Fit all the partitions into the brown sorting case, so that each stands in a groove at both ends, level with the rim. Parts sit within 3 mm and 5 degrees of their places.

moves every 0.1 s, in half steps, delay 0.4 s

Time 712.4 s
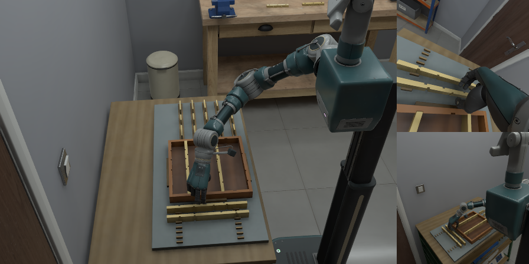C541 R498812510499600500480500402028t515525624i523568626m506569625r490540566l478539560e545749601

R503502497
hold
hold
hold
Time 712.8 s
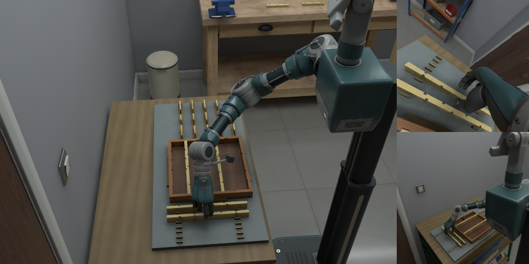C541 R502815500500600500506500400028t515525624i523568626m506569625r490540566l478539560e542750589

hold
R502500500
R502502500
hold
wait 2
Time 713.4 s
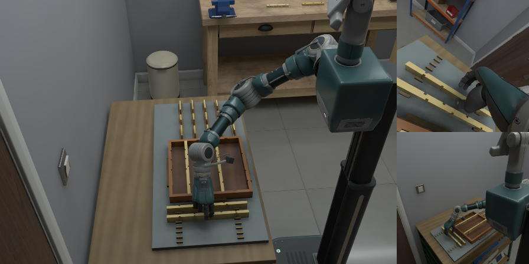C541 R502816499500600500506500400028t515525624i523568626m506569625r490540566l478539560e542750589

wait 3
R502516500t500504500i500495500m501495500
R503534497
R503532497t500504500i500494500m500495500
R501516498t500504500i500494500m500494500
Rt500504500i500494500m500494500
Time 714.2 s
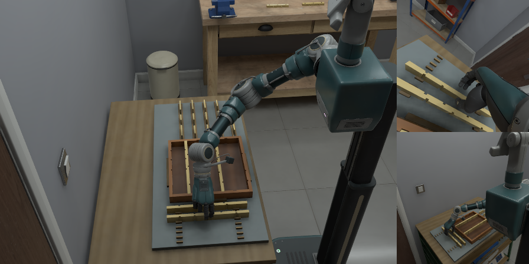C541 R502816499500600500506500400028t515525624i523568626m506569625r490540566l478539560e542750589

Ri500494500m500494500
Rt500504500i500494499m500494499
Rt500504500i500497499m500494499
Rt500503499i500497499m500498499
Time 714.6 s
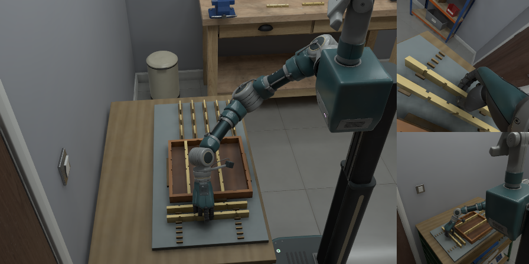C541 R502822499500600500506500400017t515530624i523561626m506562626r490540566l478539560e544752587

Rt501511497i499494498m499496498r500500498l501500498
Rt502518494i498491497m499493496r500500497
Rt502520493i498490496m499491495l501500497
Rt502520493i498488496m499490495r500500497
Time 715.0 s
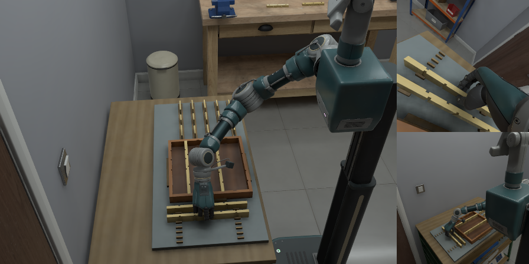C541 R502822499500600500506500400009t515532625i524556626m507556626r490540566l478539560e544752587

Rr500500497l501500498
R502496500l501500498
R502474500r500500497l500500498
R503446503500502500500
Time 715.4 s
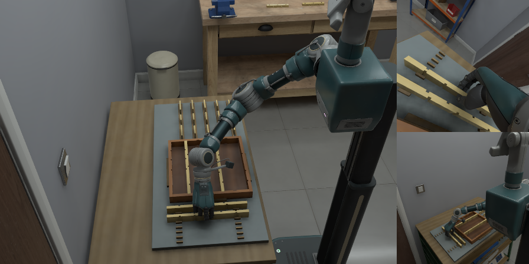C541 R502822499500600500506500400007t515534624i524556626m506556625r490540563l479539557e544753587

R509424518498512500500m500491496r500501497l500500498
R518422537496526501500e503476578
R526450561494542501500r500501498l500501498
R532482578492554502500
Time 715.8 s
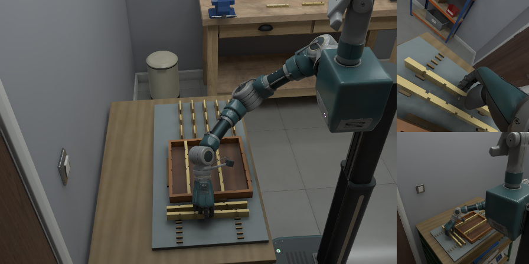C541 R502818499500600500506500400007t515534624i525555626m506555625r490540560l479539555e543752587

R536500586490558502500
R536500584491560504500r500501499l500501499
R535500582491560506500
R535500582491560506500
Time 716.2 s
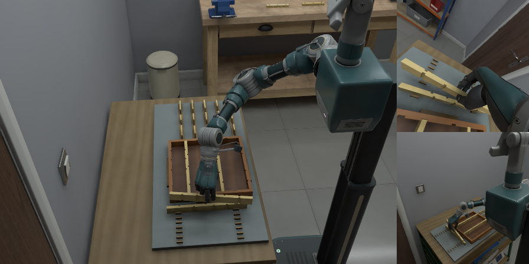C541 R505806510498600497482497402007t515534624i525555626m506556625r490541558l479540552e545748603

R534500584494560508500r500501499l500501499
R534500584496560507500
R534502584496560509500
R533502582498560509500
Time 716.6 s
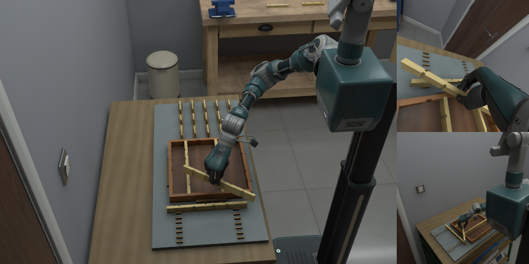C541 R513806528491599492442489419007t515534624i525555626m506556625r490542557l478541551e564753623

R533504582500560508500
R530506579500558508500
R526514561501546506500e567506497
R519520541501532504500e544504495
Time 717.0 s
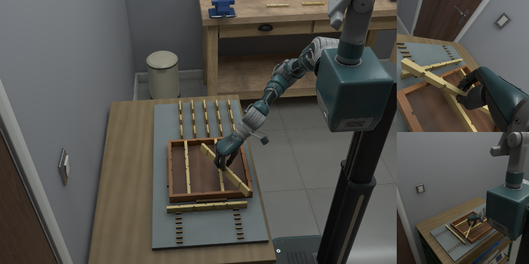C541 R520805547482598494414481453007t515534624i525555626m506556625r490543556l478542551e589757632

R509516520502516501500
R503508505502506501500
R500502498t503521492
hold
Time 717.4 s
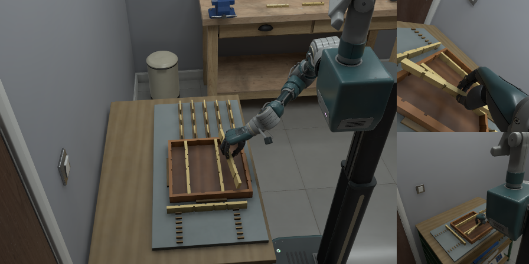C541 R525807562475597501404476487007t515534624i525555626m506556625r490543556l478542551e607759633

hold
hold
Rt503520493i496488495
hold
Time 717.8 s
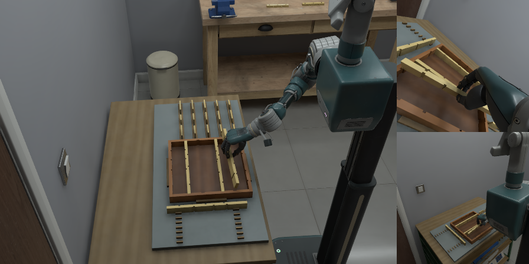C541 R526808564474597503404475491007t515534624i525555626m506556625r490543556l478542551e610759632

hold
R499500496500504498500
R499504496499508496500
R499510496500506498500
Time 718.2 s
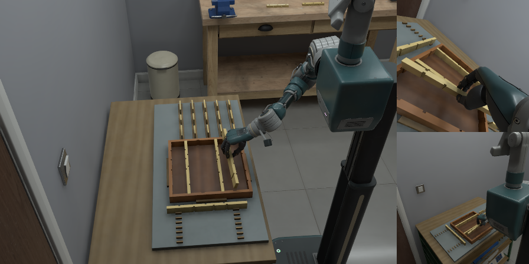C541 R526808564475597503404475491007t515534624i524555626m506556625r490543556l478542551e610759632

R501516496
R509516496500498500500
R513510495500496500500
R509508496496496499500
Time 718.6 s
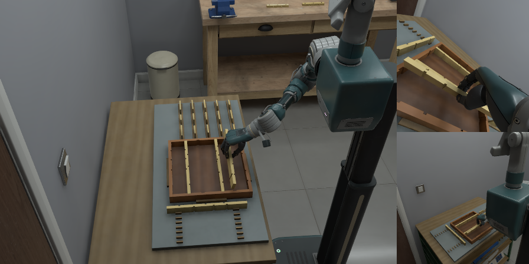C541 R525809564476597504403477495007t515534624i523555626m506556625r490543556l478542551e610761631

R503510497493500498500
R506508499494506493500
R510504498497510488500
R505504497501508479500
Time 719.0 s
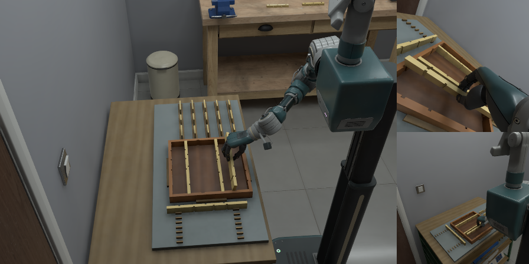C541 R527812563476597503403477493007t515534624i523555626m506555625r490543556l478542551e611761630

R497506497501504473500
R491508498501500473500
R491510498502496477500
R496508499
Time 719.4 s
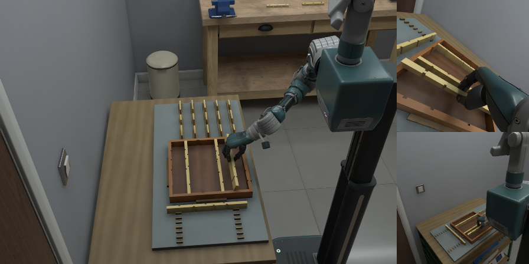C541 R528814563482598500402482499007t514534624i523555626m506556626r490543556l478542551e611762630

R500502500501498496500
hold
hold
R501508498
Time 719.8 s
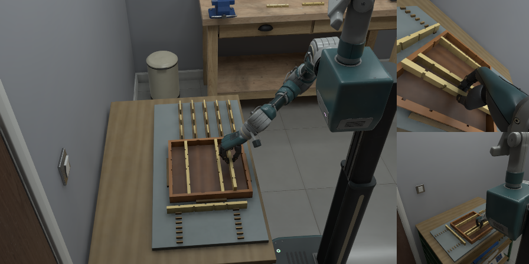C541 R526815563500600501400500498007t514534624i523555626m506556625r490543556l478542551e603763628

R501516498
R502522500
R502524500
R502516500
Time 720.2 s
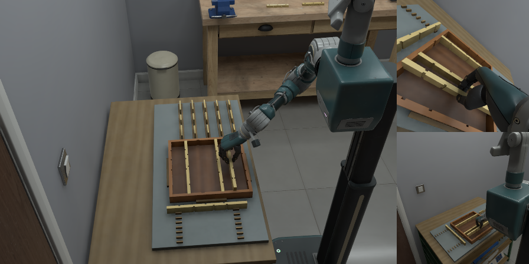C541 R526816564501600502400501497007t515534624i523555626m506556625r490543556l478542551e602762628

hold
hold
Rt503516495i499492497m500493497
R501498498t501505499i500497499m500498499
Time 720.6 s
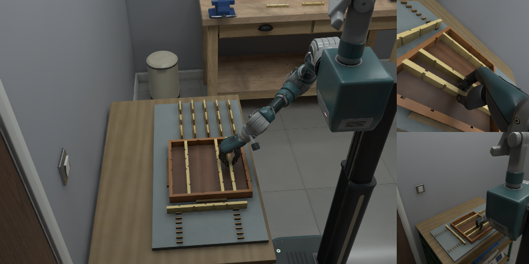C541 R526820564501600502400501497007t515534624i523555626m506556625r490543556l478542551e603763627

Rt500499500i500501500m500501500
Rt500499500i499501500
Rt500498500i499502500m500502500
Rt500498500i499502500m500502500
Rt500495500i500507500m500507500r500499502l500499501
Rt500492500i501511500m500510500l501497503
R501484498t500495500r500498506l500499504e492492510
R501460496500498500500r500499504l501498504
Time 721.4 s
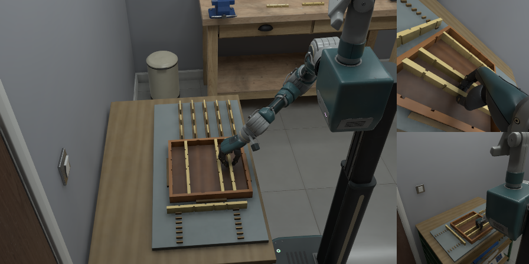C541 R526820564501600502400501497012t514531625i522557626m506558626r490543556l478542551e603764627

R493452479500484500500t501501500l501499506
R482464455500462500500r500500502l501499504
R474480439500448502500
R473492433500442500500r500500502l500500501
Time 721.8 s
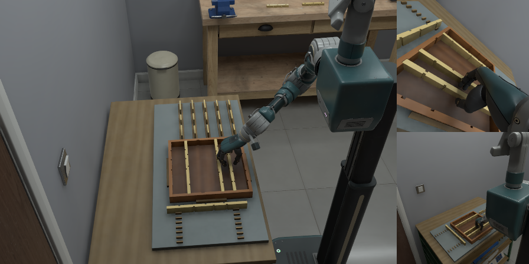C541 R526818563501600502400501497028t514525625i523568626m506567626r490541560l478540554e603763628

R472498431500440500500r500500502l500500501
R472500429498442500500
R474500430498442500500r500500502
R474498430498440500500
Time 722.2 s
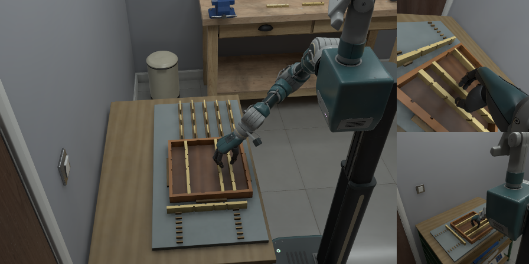C541 R521812554500600502405501469028t515525625i523569626m507568626r490541563l479539558e594761629

R472498431498440500500
R472500429500442500500
R472500429500442500500
R474498430498442500500
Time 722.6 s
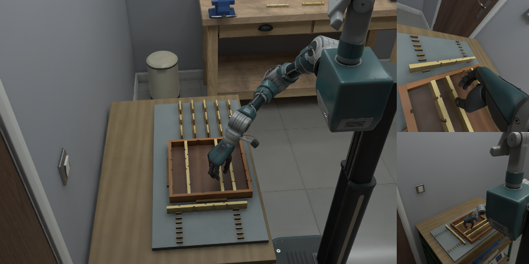C541 R515812539500600501428501431028t515526625i523569626m507568626r490541565l479539559e579759625

R473498433498442500500
R474500432500442500500
R479510443500452500500
R486524462500468500500
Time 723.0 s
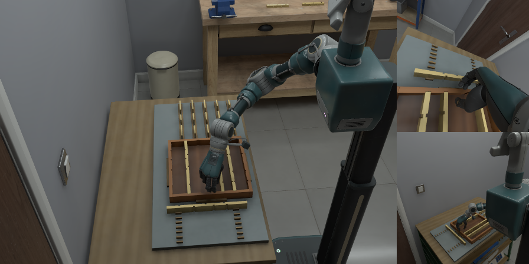C541 R508812524500600501464501407028t515526625i523569626m507568626r490541565l479539559e561755616

R495524481500482502500
hold
R503502497
hold
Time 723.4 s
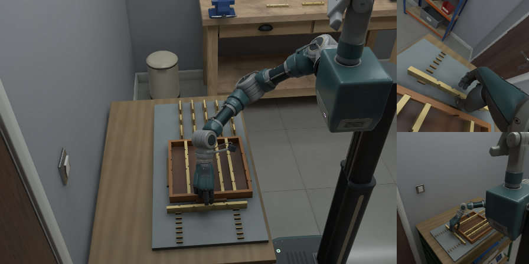C541 R502813512501600500501500400028t515526625i523569626m507568626r490541565l479539559e548752601

hold
hold
hold
R502498500
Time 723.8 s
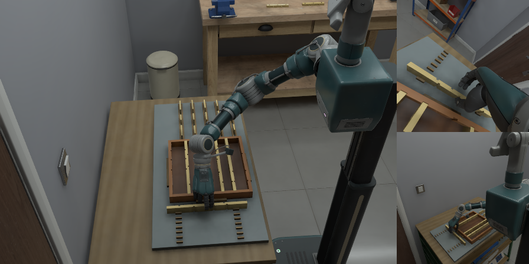C541 R502816510500600500507500400028t515526625i523569626m507568626r490541565l479539559e546753597

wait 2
R502502500t500501500i500497500m500498500
R502518500t500506500i500493500m500494500
R504534499
R503530497t500505500i500493500m500494500
R501516498500498500500t500505500i500493500m500494500
Rt500505500i500493500m500494500
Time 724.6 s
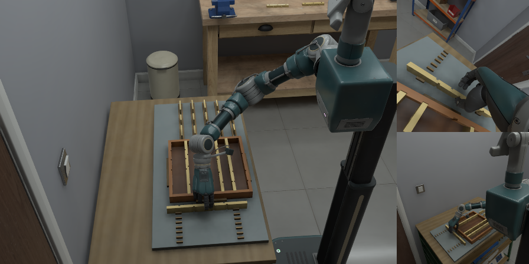C541 R502816510500600500506500400027t515526625i523568626m506568626r490541565l479539559e546753597

R502500500500500500500t500505500i500492499m500494499
R502500500t500500499i500497499
Rt500509497i499493497m499496498
Rt501517494i498491496m499494496r500500497l501501498
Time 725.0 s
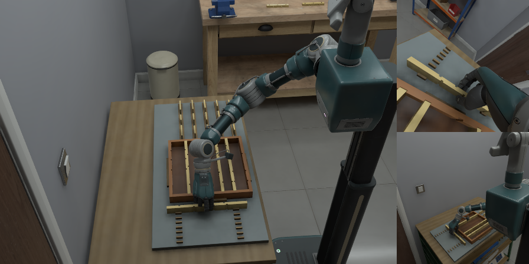C541 R502822510500600500507500400013t515532625i523560626m507561626r490541565l479539559e548755595

Rt502523492i497488496m499491496
Rl501500497
Rt502521492i497488495r500500497l500500498
Rt502520493i498487495l500500498
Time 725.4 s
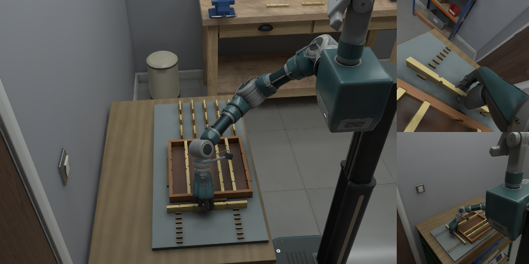C541 R502822510500600500507500400009t515533625i524556626m506557626r490541565l479539559e548755595

Rm500491495r499500497l500500498
R502494500
R502472500r500501497l500501498
R502446501500498500500
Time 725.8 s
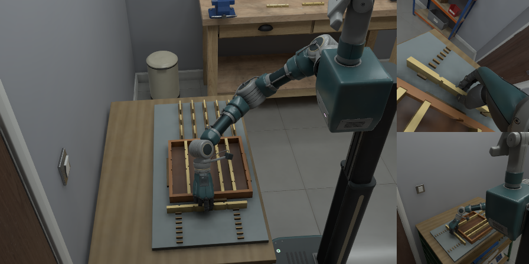C541 R502822510500600500507500400007t515535624i523557626m506557626r491541561l479539556e548755595

R501424512502488501500
R499422527504474501500r500501498l500501498
R495448545507458502500
R494482559507446504500
